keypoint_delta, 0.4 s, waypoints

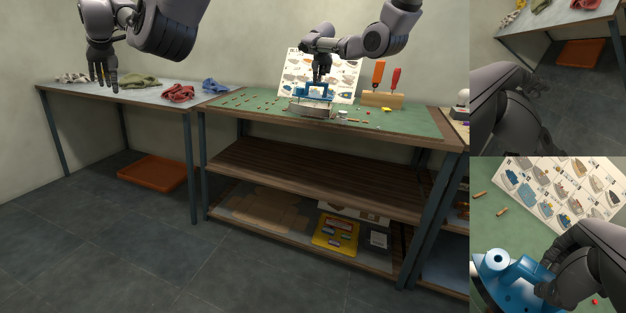R 365 200 1204, 0 100 1, 42 -1 91, 19, tips 15 31 124, 22 64 126, 5 64 125, -12 43 55, -28 40 50. L -379 156 833, 0 100 0, 46 0 -89, 96, tips 15 12 123, 26 -105 124, 5 -106 125, -16 -106 122, -40 -102 103. Base. Camera 1141, 0 43 90, 100 -1 0

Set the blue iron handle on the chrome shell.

R500510500506500513494500487t508544475i498474489m500478489r500500500l500500500 L500501501 B500500500
